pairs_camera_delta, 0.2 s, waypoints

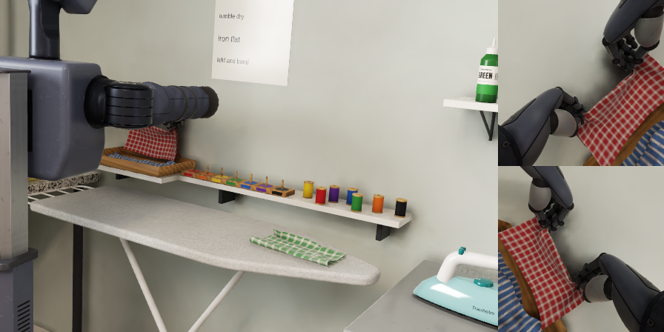R -277 -135 2120, 25 74 62, 3 -65 76, 0, tips 17 49 121, 23 57 126, 5 52 124, -13 49 122, -28 50 110. L -412 -161 2203, 25 74 62, -68 59 -43, 0, tips 14 -52 119, 21 -58 126, 3 -56 125, -13 -51 122, -28 -52 109. Base. Camera 1403, 7 -98 -19

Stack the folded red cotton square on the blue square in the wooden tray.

R: position x=+2 y=+3 z=+4 rotation rx=+1.9 ry=+0.3 rz=-1.1 thumb thumb_x=+3 thumb_y=+30 thumb_z=-19 index index_x=-4 index_y=-25 index_z=-12 middle middle_x=+0 middle_y=-8 middle_z=-4 ring ring_x=+0 ring_y=+0 ring_z=+0 little little_x=+0 little_y=+0 little_z=+0 | L: position x=+3 y=+4 z=+5 rotation rx=+1.6 ry=+0.2 rz=-0.7 thumb thumb_x=+6 thumb_y=-24 thumb_z=-16 index index_x=-2 index_y=+24 index_z=-11 middle middle_x=+2 middle_y=+12 middle_z=-6 ring ring_x=+0 ring_y=+1 ring_z=+0 little little_x=+0 little_y=+0 little_z=+0 | base forward=+0 left=+0 turn_left=+0.0
